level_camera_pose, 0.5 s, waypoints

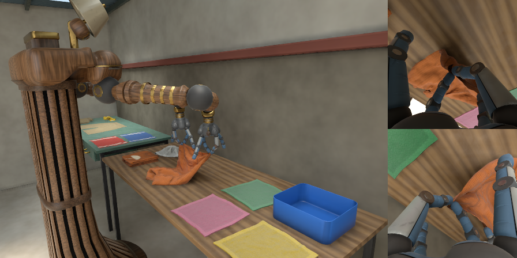R 81 467 1462, 4 100 4, -65 0 76, 0, tips 0 -11 174, 127 0 173, 0 8 172, -116 0 177. L -93 467 1666, 4 100 4, 77 -6 64, 0, tips 0 12 176, 115 0 177, -1 -6 173, -116 0 177. Base. Camera 649, -1 22 98, 100 4 0
R520617615504600504435500576000t500500500i500500500m500500500r500500500 L477617666504600504577494564000t500500500i500500500m500500500r500500500 B500500500

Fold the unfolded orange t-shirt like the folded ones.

R535632628509599508435500576001t500510493i503500498m500487490 L491632679510599507576488564000t500487492i501500500m500517488
